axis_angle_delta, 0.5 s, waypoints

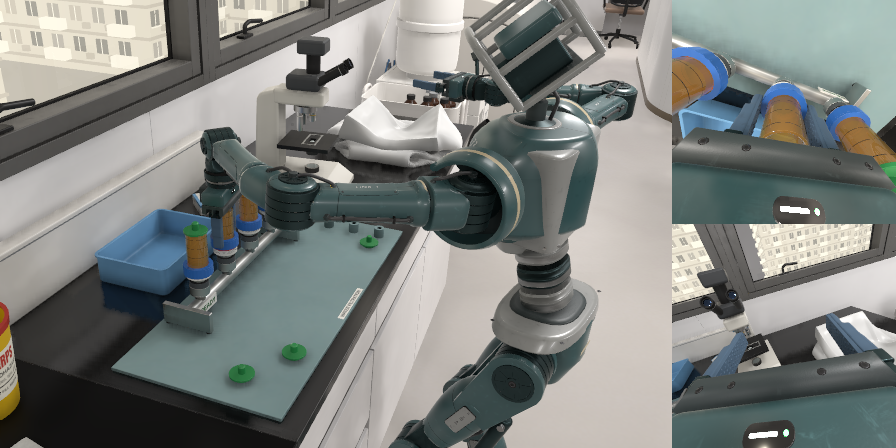R 492 -427 1195, 100 1 -1, 1 -100 1, 110. L 543 341 995, 0 -1 -100, -39 92 -1, 58. Base. Camera -373 1225 1662, 51 -73 -45, -81 -59 3

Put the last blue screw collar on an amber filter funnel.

right position: 0.0 0.0 0.0
left position: 0.0 -0.1 -0.9; rotation: -0.53 -0.82 -0.20 0.2; gripper: 7.1
